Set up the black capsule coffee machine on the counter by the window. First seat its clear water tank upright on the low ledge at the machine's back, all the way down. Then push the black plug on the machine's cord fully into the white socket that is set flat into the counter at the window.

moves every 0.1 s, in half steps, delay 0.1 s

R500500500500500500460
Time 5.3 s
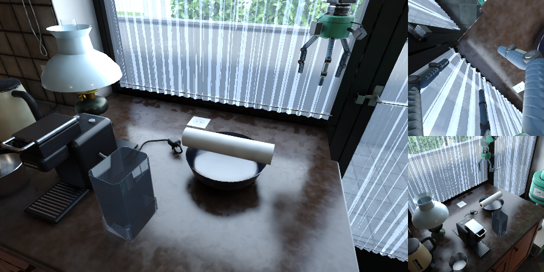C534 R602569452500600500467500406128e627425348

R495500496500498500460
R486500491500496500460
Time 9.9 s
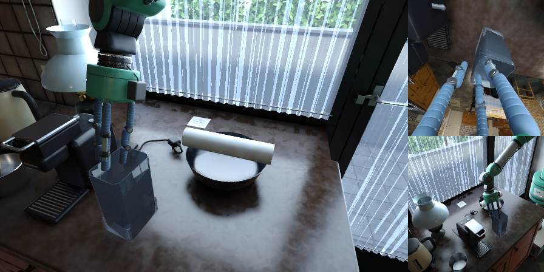C534 R449583354485594469580530552044e559449328

R501506498
hold
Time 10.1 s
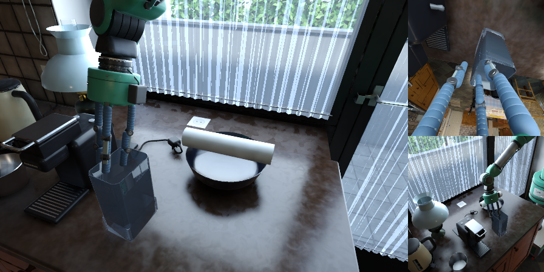C534 R449584354485594469580530552044e558449328

R502498501500500500460
R500500500500500500460
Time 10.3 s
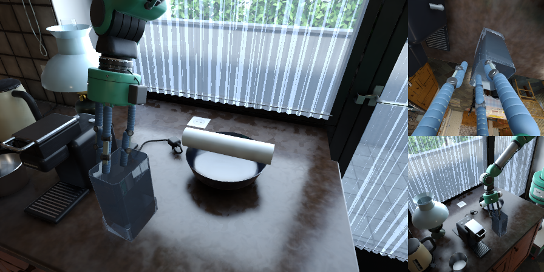C534 R449584354485594469580530552044e558449328

R500502500500500500460
hold
R500500500
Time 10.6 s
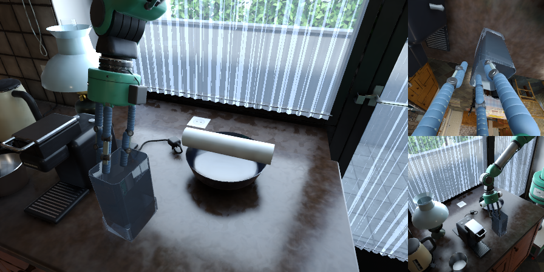C534 R449585354485594469580530552038e558449328

R500500500500500500472
hold
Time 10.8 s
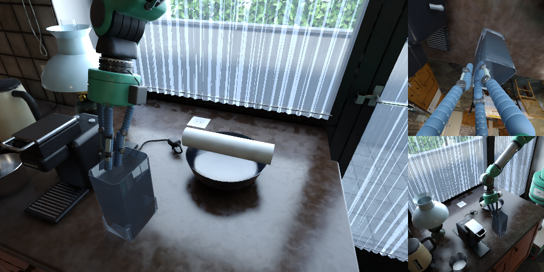C534 R449585354485594469580530552008e558449328

hold
hold
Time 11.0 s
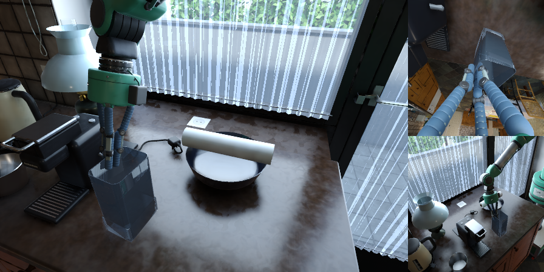C534 R449585354485594469580530552008e558449328

hold
hold
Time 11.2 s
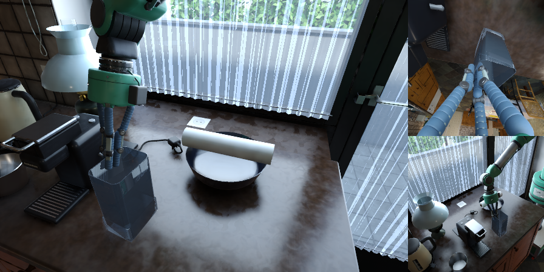C534 R449585354485594469580530552008e558449328

hold
R500488500
R502472501
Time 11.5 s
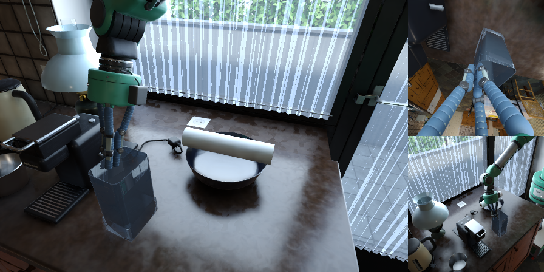C534 R449584354485594469580530552008e559449328

R503446513
R504430529500506500500
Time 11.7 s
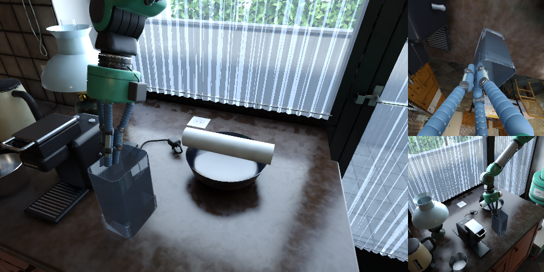C534 R449580355485594470580530552008e560447328

R509434567500526500500
R516452599498550499500
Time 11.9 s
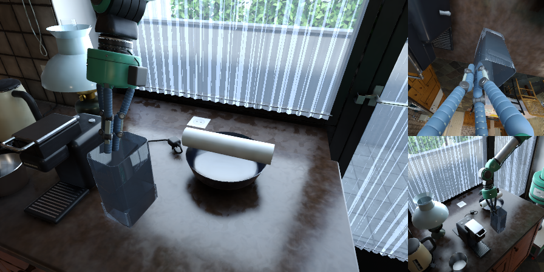C534 R450572361482594471584530545008e563444329

R520472620498572499500
R518484626500584500500
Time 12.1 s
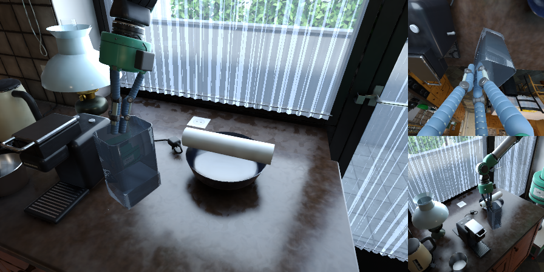C534 R452570374475594476593530521008e568442332

R520486623501592498500
R520490623500594497500
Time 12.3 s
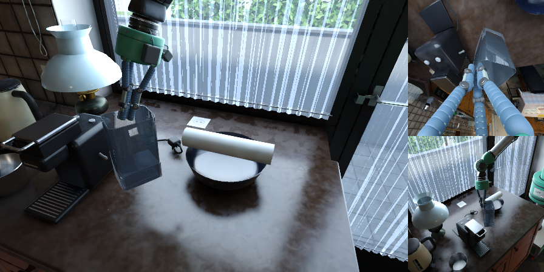C534 R455569388468594486595530488008e572440335

R517488623498590499500
R520488620498584499500
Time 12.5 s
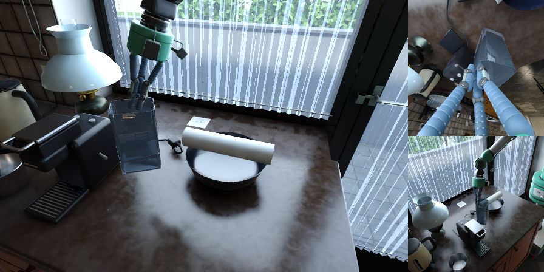C534 R457568401465594497585530456008e574439337

R519488606500568500500
R514490587500548500500
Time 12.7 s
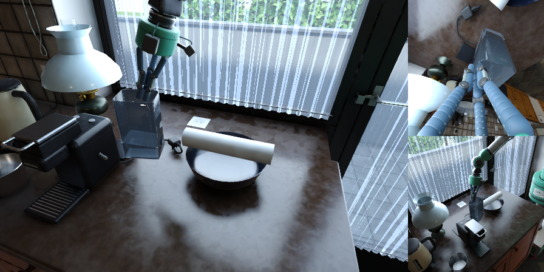C534 R459567414466594507570530435008e574440339

R511492559500530500500
R506494536500516500500
